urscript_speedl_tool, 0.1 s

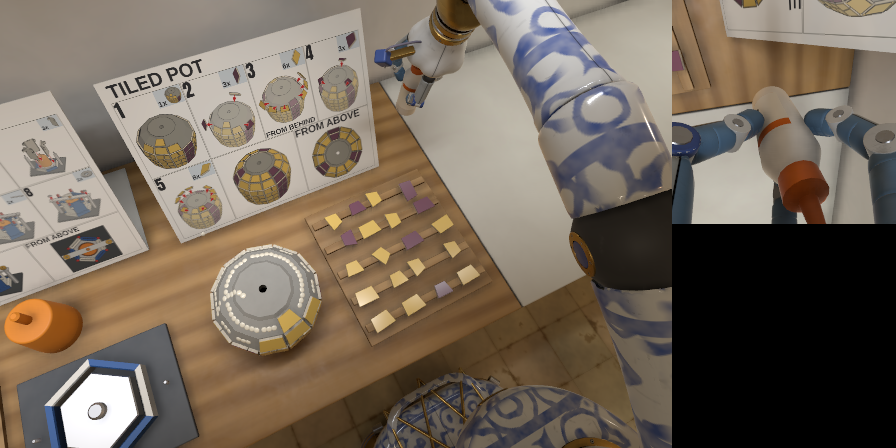R 162 521 497, -8 97 24, 15 -22 96, 33, tips 0 -25 146, 22 12 146, -21 12 146. Base. Camera 713, 5 91 40, 100 -5 0

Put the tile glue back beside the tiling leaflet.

speedl(in_tool([-0.023, -0.030, 0.179, 0.00, 0.00, 0.00]), a=5)
rq_move(222)
set_thumb([0.000, 0.000, 0.000])
set_index([0.000, 0.000, 0.000])
set_middle([-0.003, -0.014, -0.008])
set_base([0.000, 0.000, 0.00])
